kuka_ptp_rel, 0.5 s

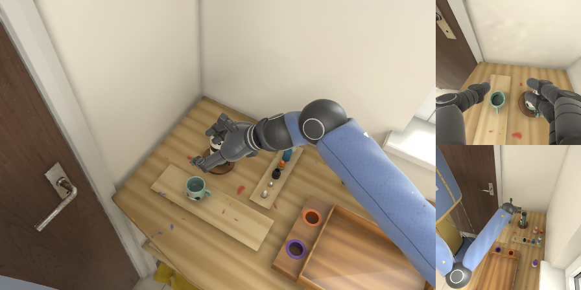R joints 64 22 -71 110 -62 -6 157, 608 239 215, -11 70 -70, 99 17 1, 70, tips 0 -47 176, 15 45 178, -15 46 178. Torso joints 788. Camera 187 -120 971, 48 36 -80, 62 -78 2

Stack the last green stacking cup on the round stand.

PTP_REL {A1 -6.09, A2 1.77, A3 -3.96, A4 -0.24, A5 5.33, A6 -4.28, A7 -6.48}
GRIP(70.8)
